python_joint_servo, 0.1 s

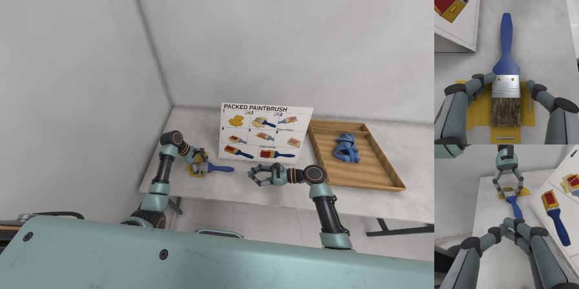R joints -9 19 106 79 -80 13, 406 -122 94, 14 87 -47, 99 -16 0, 0, tips 0 -6 145, 12 2 146, -12 2 146. L joints 9 -1 94 30 -102 5, 462 110 28, -1 -51 -86, -100 3 0, 59, tips 0 42 145, 12 -25 145, -12 -43 147. Torso joints 753. Base. Camera 125 7 704, 58 6 -82, 10 -99 0
right.servo_j([-0.151, 0.338, 1.846, 1.382, -1.400, 0.219])
right.gripper.move(0.000)
right.move_thumb(0.000, -0.006, 0.145)
right.move_index(0.012, 0.002, 0.146)
right.move_middle(-0.012, 0.002, 0.146)
left.servo_j([0.155, -0.021, 1.637, 0.531, -1.773, 0.082])
left.gripper.move(0.059)
left.move_thumb(0.000, 0.042, 0.145)
left.move_index(0.012, -0.025, 0.145)
left.move_middle(-0.012, -0.043, 0.147)
torso.move(0.753)
base.move(0.000, 0.000, 0.000)

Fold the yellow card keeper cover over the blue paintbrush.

right.move_thumb(0.000, -0.006, 0.144)
left.servo_j([0.158, -0.021, 1.638, 0.531, -1.777, 0.085])
left.gripper.move(0.063)
left.move_thumb(0.000, 0.041, 0.146)
left.move_index(0.012, -0.037, 0.147)
left.move_middle(-0.012, -0.040, 0.147)
